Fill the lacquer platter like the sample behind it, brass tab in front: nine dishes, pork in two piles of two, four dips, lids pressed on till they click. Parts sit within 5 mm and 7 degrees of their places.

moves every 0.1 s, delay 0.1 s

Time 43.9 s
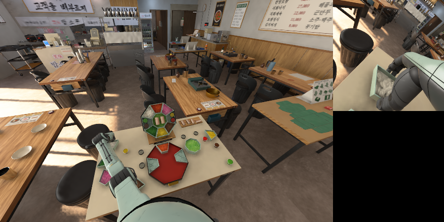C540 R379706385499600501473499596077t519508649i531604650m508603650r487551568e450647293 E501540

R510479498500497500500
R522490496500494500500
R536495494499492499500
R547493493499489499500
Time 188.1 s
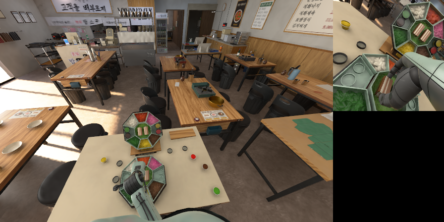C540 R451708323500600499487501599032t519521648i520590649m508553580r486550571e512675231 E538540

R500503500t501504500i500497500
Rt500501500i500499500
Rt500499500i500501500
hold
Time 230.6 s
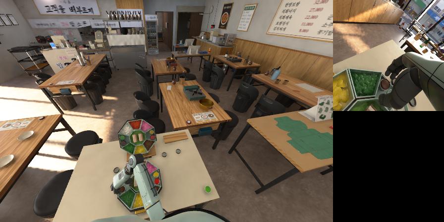C540 R433721311499600500407499462055t520520648i531593650m509593650r487548579e500675250 E538540

R558495500500518499500
R559496500500518499500
R558496500500518499500
R556496500500518499500
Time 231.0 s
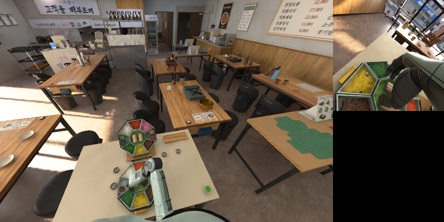C540 R458719311499600500401499489055t520520648i531593650m509594650r487548579e506675235 E538540

R553497500500517498500
R552498500499516498500
R551498501499516498500
R551498501500516498500
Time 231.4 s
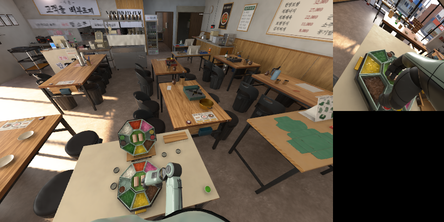C540 R481717311498600500401498515055t520520648i531593650m509594650r487548579e504675227 E538540

R551499501500516498500
R551500500500516498500
R552500500499517498500
R553499500499517498500
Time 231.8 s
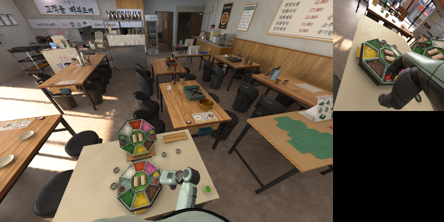C540 R506716311498600500409498542055t520520648i531593650m509594650r487548579e500675227 E538540

R555500501500517498500
R558501501500518498500
R561501501499519499500
R561501501499519499500
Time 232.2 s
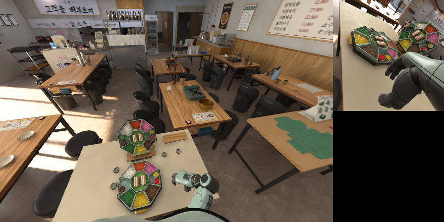C540 R528716311499600501422498562055t520520648i531593650m509594650r487548579e501675234 E538540

R562502501499519498500
R562502501499519498500
R558502501499518498500
R550503501499516499500
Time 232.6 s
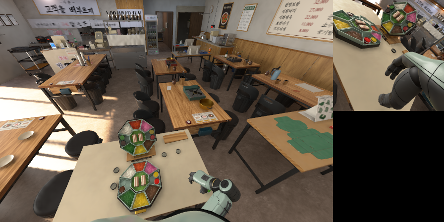C540 R555717311499600500442499582055t520520648i531593650m509594650r487548579e509675241 E538540

R539503500500513499500
R528501500500509498500
R517500500500505498500
hold
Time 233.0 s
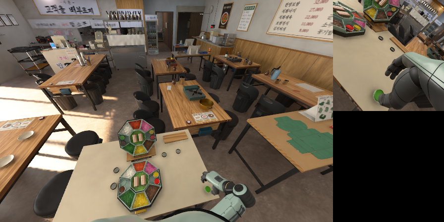C540 R570718311499600500458499591055t520520648i531593650m509594650r487548579e515675244 E538540

hold
hold
R502508502
R504517502499500499500
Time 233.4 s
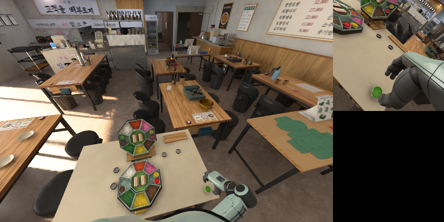C540 R571718311500600500458500591055t520520648i531593650m509594650r487548579e515675244 E538540

R504521501
R502523501
R500523500
R499521500t500503500i500499500m499498500
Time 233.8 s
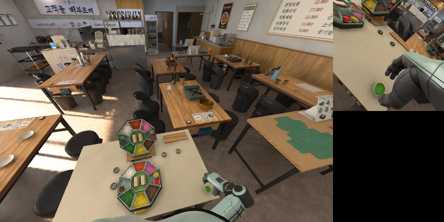C540 R572728312500600499458501591055t520520648i531593650m509594650r487548579e515675244 E538540

R500518500t500506500i500495500m499495500
R500514500t500509500i500492500m500492500
R500509500t500511500i500490500m500490500
R500505499t500499500i499500500m501500500
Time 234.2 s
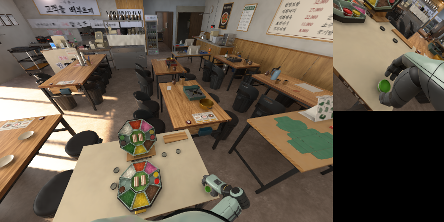C540 R572735312500600499458501591042t520526648i531587650m508587650r487548579e515675244 E538540

R500502500t500503500i499499500m500498500r500500499
Rt500499500i500498500m500498500r500500501
Rt500503500m500495500
Rt500503500i500496500m500495500r500500501
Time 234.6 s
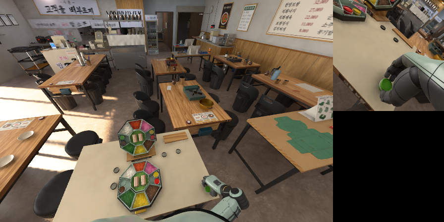C540 R572736312501600499458501591036t520529648i531584650m508584650r487548579e515675244 E538540

Rt500504500i500496500m500495500
Rt500499500i500496500m500499500
Rt500501500i500501500m500499500
Rt500506499i500499500m500498499r500500498
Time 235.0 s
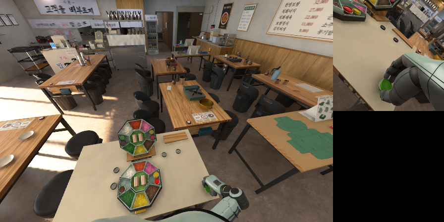C540 R572736312501600499458501591034t520529649i531581650m508581650r487548580e515675244 E538540

Rt500508499m500497499r500500496
hold
Rt500507499i499496499m500495499r500500496
Rr500500497
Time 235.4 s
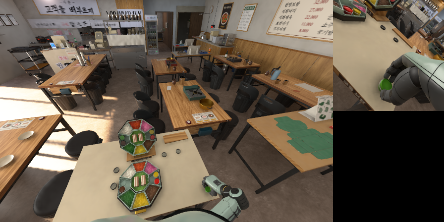C540 R572736312501600499458501591032t520531649i531581650m508581650r487548576e515675244 E538540

Rr500500497
Rt500508498r500501497
Rr500501497
R500496500r500501497
